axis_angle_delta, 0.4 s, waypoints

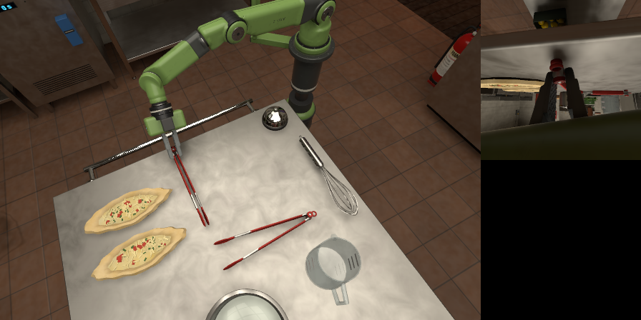R 586 -291 913, 57 38 -73, -71 68 -19, 16. Camera 899 68 1628, -44 -21 -87, -32 94 -6

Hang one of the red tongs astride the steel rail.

position: -2.8 0.1 15.4; rotation: -0.86 0.16 0.48 26.4; gripper: 0.0
